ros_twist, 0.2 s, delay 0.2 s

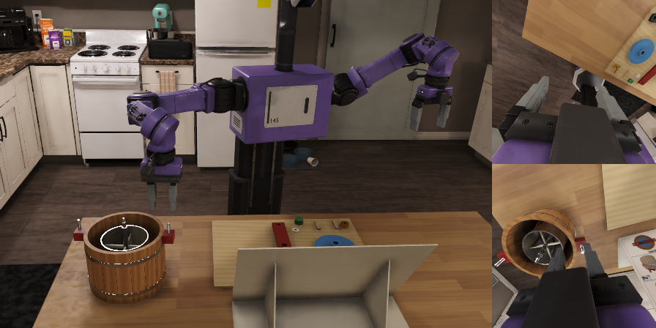R 498 -504 1099, 0 -1 -100, 38 93 0, 39. L 483 329 1223, 0 0 -100, 0 -100 0, 94. Base. Camera 1543 -710 1695, -84 35 -41, 37 93 3

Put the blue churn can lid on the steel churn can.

right_twist: {linear: {x: 0.031, y: 0.274, z: -0.073}, angular: {x: -0.01, y: -0.01, z: -0.01}}
right_gripper: {position: 0.042}
left_twist: {linear: {x: 0.000, y: 0.000, z: 0.000}, angular: {x: 0.00, y: 0.00, z: 0.00}}
left_gripper: {position: 0.094}
cmd_vel: {linear: {x: 0.000, y: 0.000}, angular: {z: 0.00}}
